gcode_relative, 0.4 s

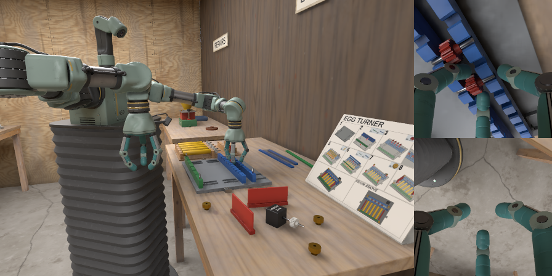R 340 -297 164, 0 0 -100, 43 -90 0, 37, tips 0 -26 146, 23 13 147, -23 13 147. L 516 190 42, 0 0 -100, 86 51 0, 37, tips 0 29 147, 23 -12 148, -22 -12 147. Base. Camera 728 -919 387, -29 93 -21, 96 29 -2

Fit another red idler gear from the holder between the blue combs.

T1 G91 G1 X0.0 Y0.0 Z0.0 A0.0 B0.0 C0.0 S36.4
T2 G91 G1 X-0.1 Y-0.7 Z8.2 A0.0 B0.0 C0.0 S33.6
T2 M100 (thumb) 0.0 -3.8 -1.0
T2 M100 (index) -5.8 1.9 -2.3
T2 M100 (middle) 3.2 2.3 -1.9
